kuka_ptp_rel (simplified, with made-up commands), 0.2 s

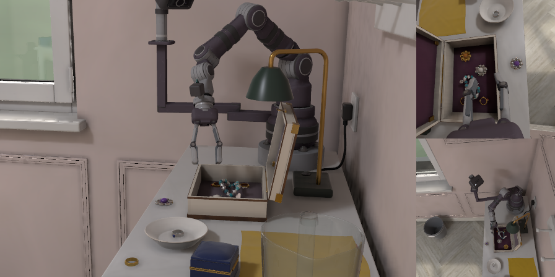R joints 45 45 -9 93 -37 22 137, 299 -180 90, 51 13 -85, 24 -97 0, 36. Camera 1391 -35 405, -96 -13 -24, -13 99 1

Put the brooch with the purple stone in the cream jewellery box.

PTP_REL {A1 0.13, A2 6.32, A3 2.18, A4 -7.06, A5 7.35, A6 -6.33, A7 10.80}
GRIP(58.4)
